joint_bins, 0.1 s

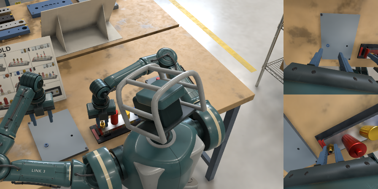R joints 110 0 -91 98 -70 86 -69, 323 92 57, 0 0 -100, -23 -97 0, 21. L joints 122 66 -93 110 111 -109 35, 378 314 146, 1 0 -100, -19 -98 0, 50. Torso joints 255. Base. Camera -505 400 1138, 60 -36 -72, -48 -87 3

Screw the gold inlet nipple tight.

134 127 122 128 133 122 167 0 128 128 128 128 128 128 128 117 128 128 128 128
